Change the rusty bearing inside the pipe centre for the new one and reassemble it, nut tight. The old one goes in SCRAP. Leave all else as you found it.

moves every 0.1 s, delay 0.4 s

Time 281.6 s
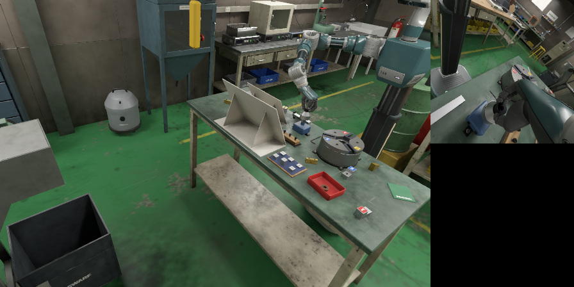C535 R642660577501600501558500419020t515528624i524562625m506564626r490543556l478542551e655586664

Rt501514497m500492497
Rt500515496i499495499
Rt500509498i499497499m500495498
R500499499500499501500t500501500i500499500m500499500
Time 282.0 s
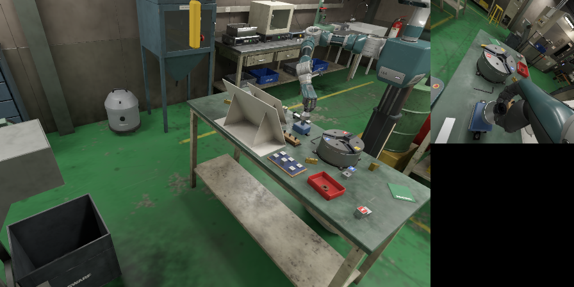C535 R642660577500600500523500403021t514527624i524562625m506564625r490543556l478542551e659584671

R500499499501497501500t500499500i500501500m500501500
R500499499501494500500t500499500i500502500m500502500
R500500499500485500500t499498500i500502500m500502500
R500501500500466500500t499498500i500503500m500503500e490515482
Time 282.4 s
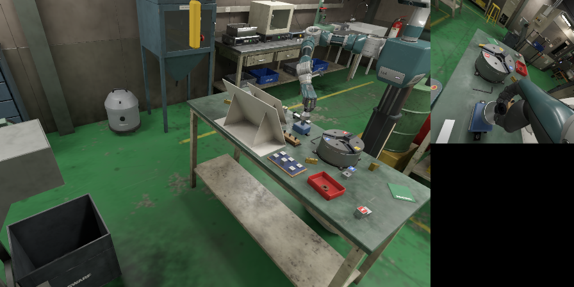C535 R642660576501600499523499403021t515527624i524562625m506564625r490543556l478542551e659584672

R501500500500449500500t499496500i500506500m500505500r500499502l500499502
R502500499500441499500t500498500i499506500r500497504l500499503
R502499499499439500500r500498506l501498505
R502499499500439500500t501501500r500499503l500499503
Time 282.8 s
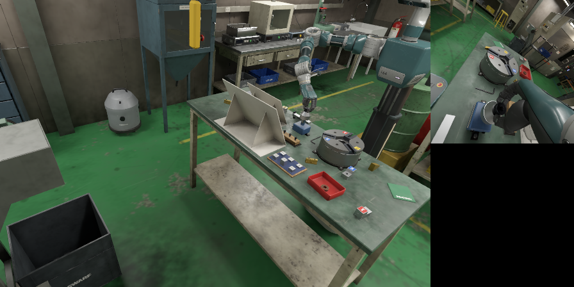C535 R641660577500600500555500417028t514524625i524566625m506567626r490543556l478542551e657587668

R502499500500439500500r500500502l501498503e485495447
R502499500500439500500r500500502l501499503
R501499501501439500500
R501499501501439500500r500500502l500500502e496491463
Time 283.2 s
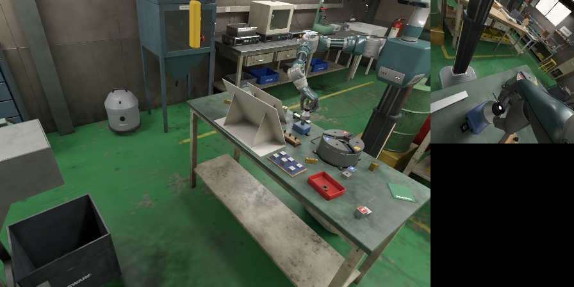C535 R642660576500600499598500479034t515522625i523571625m506571626r490540562l478540556e649591648

R501499500501439501500r500500502e497483468
R501499499500439501500r500500502l500500501e499477473
R501499500500439500500e500476480
R501499500500439500500
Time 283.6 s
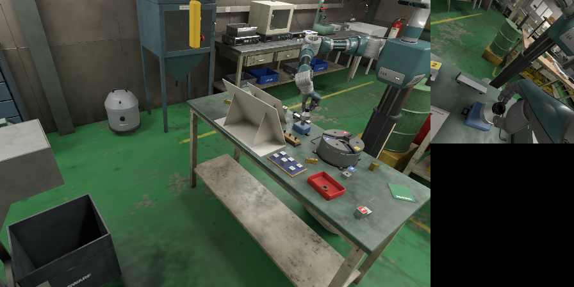C535 R642660576501600499578500563033t515523625i523571625m506571626r490540564l479539559e647588631

R501500500500439500500e501483500
R501500500500440500500
R501499500500440500500
R502499500499440500500
